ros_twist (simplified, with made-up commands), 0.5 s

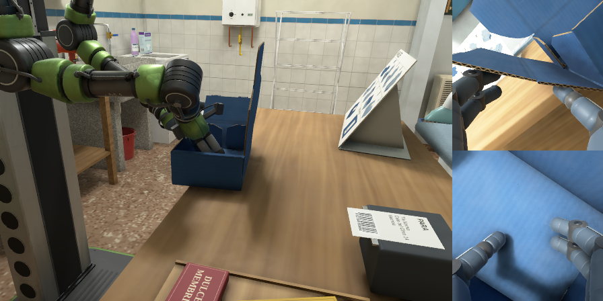R 506 -82 883, 36 26 -90, 69 -72 7, 50, tips 0 -34 146, 12 33 147, -12 33 147. L 424 125 920, 99 -11 -1, -9 -68 -73, 57, tips 0 37 145, 12 -37 146, -12 -37 147. Base. Camera 715 -779 1206, -23 90 -37, 97 25 3

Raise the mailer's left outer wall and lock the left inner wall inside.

right_twist: {linear: {x: 0.000, y: 0.000, z: 0.000}, angular: {x: 0.00, y: 0.00, z: 0.00}}
right_gripper: {position: 0.056}
right_thumb: {thumb_x: 0.000, thumb_y: 0.000, thumb_z: 0.000}
right_index: {index_x: 0.000, index_y: 0.000, index_z: 0.000}
right_middle: {middle_x: 0.000, middle_y: 0.000, middle_z: 0.000}
left_twist: {linear: {x: 0.006, y: -0.033, z: 0.022}, angular: {x: 0.47, y: -0.05, z: -0.02}}
left_gripper: {position: 0.060}
left_thumb: {thumb_x: 0.000, thumb_y: 0.004, thumb_z: 0.002}
left_index: {index_x: 0.000, index_y: -0.002, index_z: 0.000}
left_middle: {middle_x: 0.000, middle_y: 0.000, middle_z: 0.000}
cmd_vel: {linear: {x: 0.000, y: 0.000}, angular: {z: 0.000}}
